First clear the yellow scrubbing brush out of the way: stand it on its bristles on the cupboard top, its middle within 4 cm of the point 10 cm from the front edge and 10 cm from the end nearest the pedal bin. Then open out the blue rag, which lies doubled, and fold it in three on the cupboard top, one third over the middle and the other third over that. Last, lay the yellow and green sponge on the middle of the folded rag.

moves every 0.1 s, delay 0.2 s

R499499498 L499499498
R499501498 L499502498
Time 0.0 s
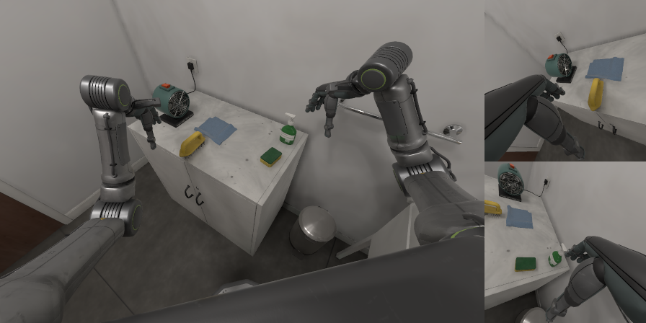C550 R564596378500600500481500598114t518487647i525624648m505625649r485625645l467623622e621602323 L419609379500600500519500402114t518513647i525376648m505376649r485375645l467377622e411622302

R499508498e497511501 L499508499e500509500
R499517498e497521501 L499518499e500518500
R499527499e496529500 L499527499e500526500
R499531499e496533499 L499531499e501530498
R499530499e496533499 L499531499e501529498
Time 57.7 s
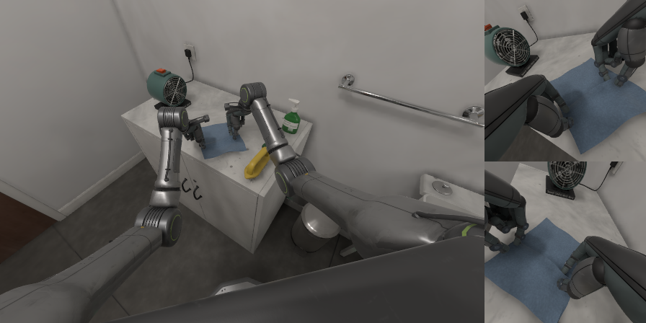C550 R488643411494596474455521587005t518539648i519573649m508552586r488548576l474547567e540616332 L455644397522597496519491402004t518460648i519428649m508448588r488451574l474453569e440628298

Rt500501500l501500502 Lt500499500i500501500r500500502l500500501
Rl501500502 Lr500500502
Lr500501502
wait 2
R499489502t500496500i500503500 L499489502t500504500i499496500
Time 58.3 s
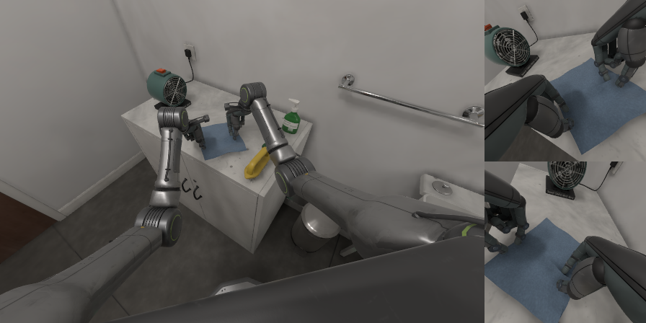C550 R488643411494596474455521587006t518539648i518573649m508552588r488548579l475547571e540616332 L455644397522597496519491402005t518461648i518427649m508448588r488452578l474454571e440628298

R498481507t500493500i499507500 L498480507t500508500i499493500
R497477517502502501500t500490500i499510500 L494475518501500500500t500511500i500490500
R497481526504504502500t500490500i499510500 L491478528502500501500t500510500i500490500
R497488534506506503500i500507500 L488487537503499501500
R497494539507508504500 L487495543503499501500
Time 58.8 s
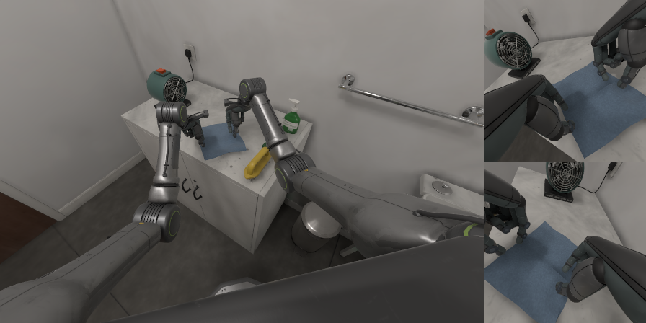C550 R487639414493596474455520587016t518532648i518579649m508552588r488548579l475547571e540612335 L454639400522597496519491402016t518468648i518421649m508448588r488452578l474454571e438625302

R497499541508509505500 L486501545504499501500
R497501541508509505500 L486503546504498501500
R498503538508508504500 L486504543504498500500
R498502534508507504500 L488503538504498500500
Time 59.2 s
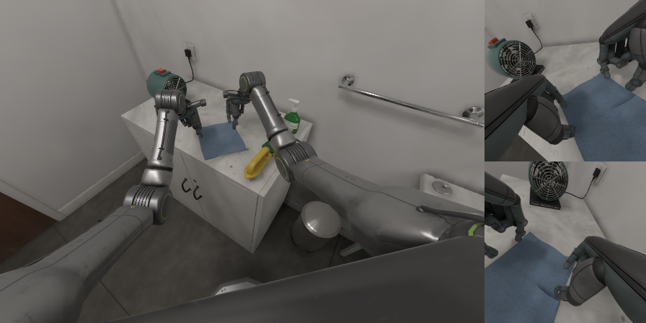C550 R486637427488597481462513592026t518526648i518586649m508552588r488548579l475547571e540605340 L450636414521598498520494402025t518474648i518414649m508448588r488452578l474454571e433615310

R499503527507506503500 L490502529504499501500
R499501519505505503500 L493501520
R500501510 L496500511
R500499504
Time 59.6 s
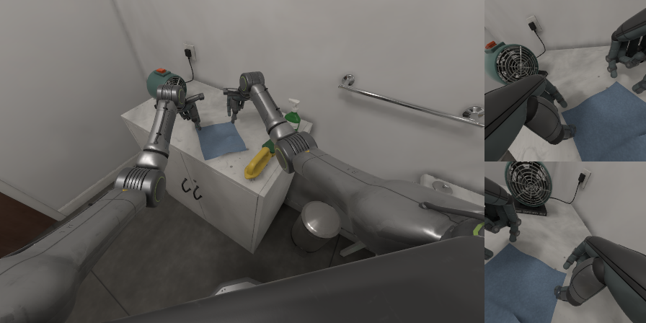C550 R485638439482598490469504595026t518525648i518586649m508552588r488548579l475547571e539599343 L446638427521598501521497402025t518474648i518414649m508448588r488452578l474454571e430605317

hold
R500498498501500500500
R500499498
hold
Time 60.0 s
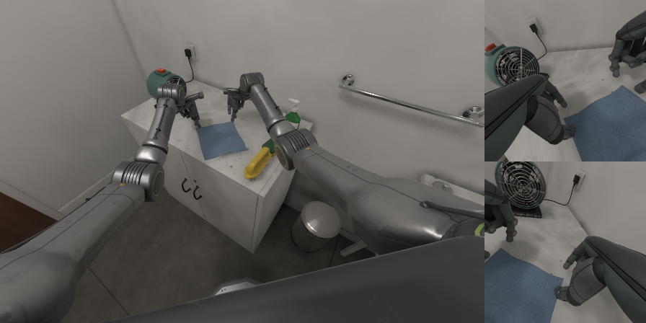C550 R485638443480598493472501596026t518525648i518586649m508552588r488548579l475547571e539598344 L445638431520598503521499402025t518474648i518414649m508448588r488452578l474454571e429602319

R500504499501501500500 L499504498500497500500
R499514500501503500500 L496514499500491499500
R499521500 L495521499500489499500
R499523499500503500500 L496522499
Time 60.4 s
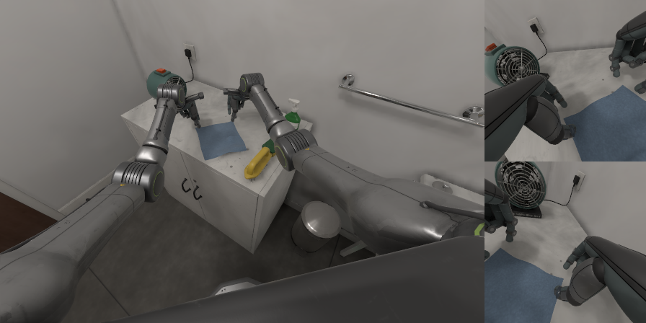C550 R485639443480598494472501596026t518525648i518586649m508552588r488548579l475547571e539598344 L445639431520598504522499402025t518474648i518414649m508448588r488452578l474454571e430603319

R500517499 L498516499501496500500
L499509498
hold
L500500498
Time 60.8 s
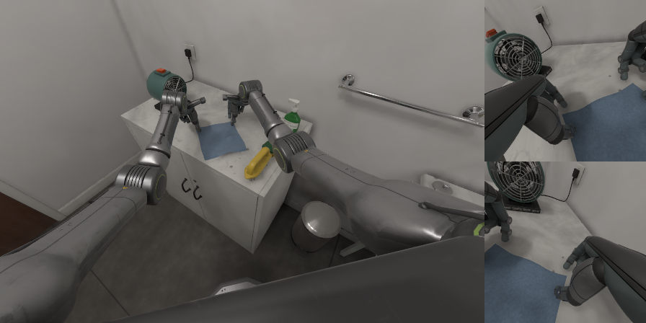C550 R485646443480598494475501597026t518525648i518586649m508552588r488548579l475547571e538599343 L444646431521598505531499405025t518474648i518414649m508448588r488452578l474454571e431605318

hold
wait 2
R500500498 L500500498
R500501498
L500501498
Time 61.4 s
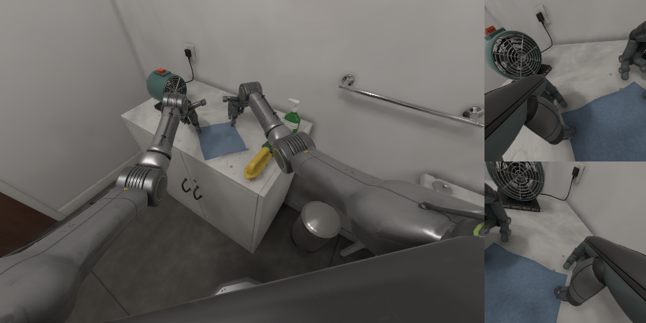C550 R485647443480598494475500597026t518526648i518586649m508552588r488548579l475547571e537600343 L444647431520598506532499405025t518474648i518414649m508448588r488452578l474454571e431605317

hold
R500501498 L501501499
hold
Rt501500500 L500502499
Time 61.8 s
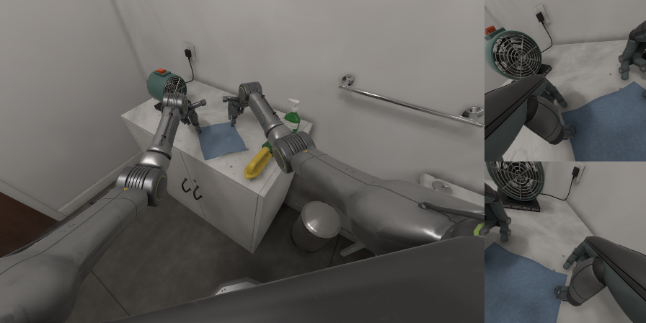C550 R485647444480598494475501597026t518526648i518586649m508552588r488548579l475547571e537599343 L444647431520598506532499405025t518474648i518414649m508448588r488452578l474454571e431605318

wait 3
R500502498 Li499500501
Lt501501500
hold
R500501498 L500502498t501500500i500499500
Rt501499500 L500502498499500500500t500499500
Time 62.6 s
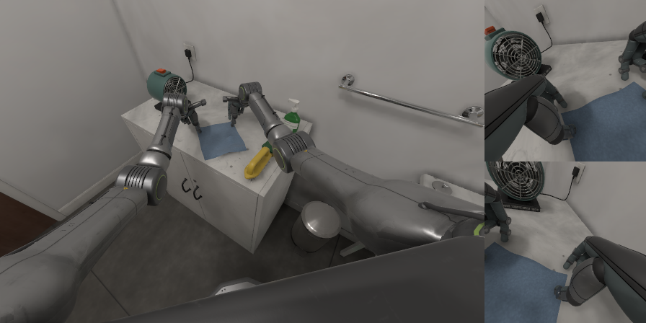C550 R485647444480598494475500597026t518526648i518586649m508552588r488548579l475547571e537599343 L444647432520598506532499405025t518475648i518415650m508448588r488452578l474454571e431605318

Li500498500
hold
hold
hold
hold
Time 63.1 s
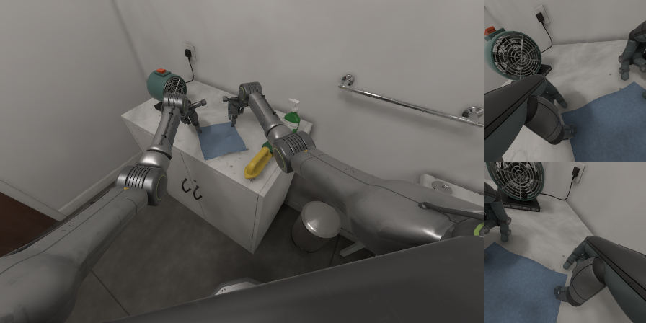C550 R485647444480598494475500597026t518525648i518586649m508552588r488548579l475547571e537599343 L444647432520598506532499405025t518474648i518415649m508448588r488452578l474454571e431605318

hold
R499502498t500500501
Ri499500500 Li500498500
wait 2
R500502498t501500500i501500500 Li499498500
Lt499501500
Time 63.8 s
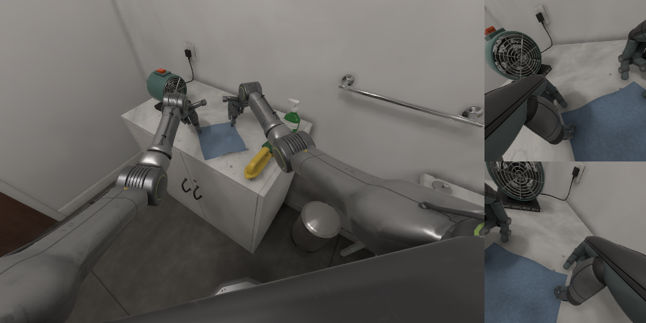C550 R484647444480598494475501597026t517526648i517586649m508552588r488548579l475547571e537599343 L444647432520598506532499405025t518474648i518414649m508448588r488452578l474454571e431605318

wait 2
Ri499500500
R500502498500500500500
hold
Li500498500
hold
Rt501500500 Li501498501
